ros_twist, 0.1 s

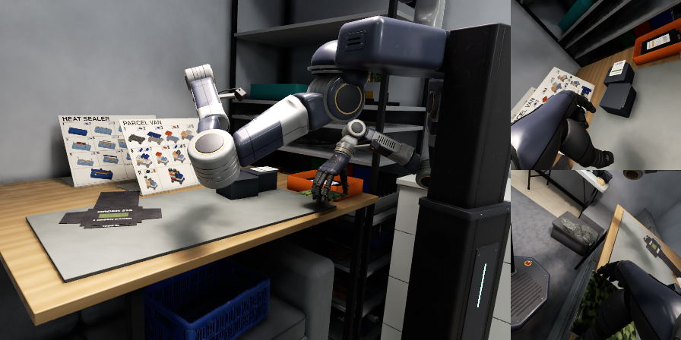R 315 -22 62, -4 -1 -100, -21 98 0, 96, tips 15 -17 120, 21 110 122, 4 110 124, -12 110 120, -28 100 105. L 469 327 221, 14 -10 -99, -80 57 -17, 50, tips 15 -2 125, 15 -92 126, 6 -44 74, -10 -41 66, -22 -39 59. Base. Camera -525 741 363, 86 -48 -20, -48 -88 4

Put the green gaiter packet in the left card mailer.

right_twist: {linear: {x: 0.000, y: -0.012, z: 0.000}, angular: {x: 0.00, y: 0.00, z: 0.00}}
right_gripper: {position: 0.096}
right_thumb: {thumb_x: 0.000, thumb_y: 0.000, thumb_z: 0.000}
right_index: {index_x: 0.000, index_y: 0.000, index_z: 0.000}
right_middle: {middle_x: 0.000, middle_y: 0.000, middle_z: 0.000}
right_ring: {ring_x: 0.000, ring_y: 0.000, ring_z: 0.000}
right_little: {little_x: 0.000, little_y: 0.000, little_z: 0.000}
left_twist: {linear: {x: 0.000, y: -0.014, z: 0.004}, angular: {x: 0.00, y: 0.00, z: 0.00}}
left_gripper: {position: 0.050}
left_thumb: {thumb_x: 0.000, thumb_y: 0.000, thumb_z: 0.000}
left_index: {index_x: 0.000, index_y: 0.000, index_z: 0.000}
left_middle: {middle_x: 0.000, middle_y: 0.000, middle_z: 0.000}
left_ring: {ring_x: 0.000, ring_y: 0.000, ring_z: 0.000}
left_little: {little_x: 0.000, little_y: 0.000, little_z: 0.000}
cmd_vel: {linear: {x: 0.000, y: 0.044}, angular: {z: 0.00}}
